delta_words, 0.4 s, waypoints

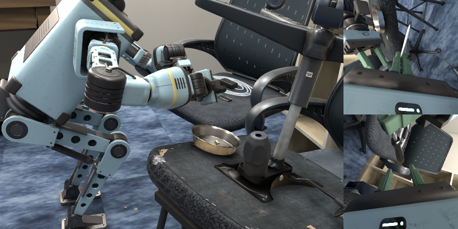R 160 517 1252, 42 37 83, -21 -85 49, 46. L 76 554 1283, 29 49 -82, -17 87 47, 4. Camera 1227, 1 44 90, 100 -1 0

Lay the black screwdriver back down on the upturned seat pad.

R left 7 down 9 away 18 tipaway 2 tipleft 2 L right 0 tipaway 0 close 4
